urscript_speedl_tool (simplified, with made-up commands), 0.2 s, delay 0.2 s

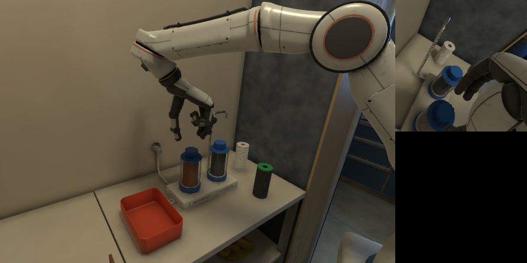R -9 274 671, 0 100 0, 89 0 46, 62, tips 21 25 177, 34 108 178, 9 108 178, -15 57 94, -30 55 84. Base. Camera 1326, 2 37 93, 100 -6 0

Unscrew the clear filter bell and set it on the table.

speedl(in_tool([0.010, 0.012, 0.068, -0.01, 0.01, 0.57]), a=5)
rq_move(153)
set_thumb([-0.002, 0.002, -0.002])
set_index([-0.003, 0.002, 0.000])
set_middle([0.000, -0.002, -0.002])
set_ring([-0.003, 0.000, 0.001])
set_little([-0.002, 0.000, -0.002])
set_base([0.000, 0.000, 0.00])
